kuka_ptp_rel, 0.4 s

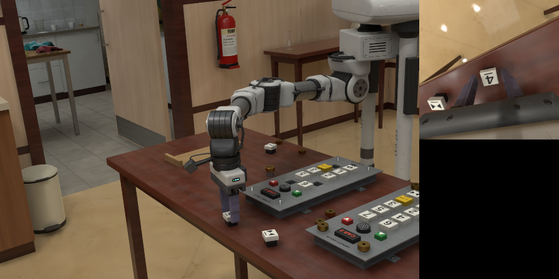R joints -25 96 -92 46 -84 93 -125, 698 511 33, -1 0 -100, 28 -96 0, 48. Torso joints 570. Base. Camera 781 1646 585, -4 -95 -30, -99 7 -8

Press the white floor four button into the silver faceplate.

PTP_REL {A1 0.07, A2 -0.04, A3 -0.01, A4 0.10, A5 0.00, A6 -0.04, A7 0.03}
GRIP(21.9)
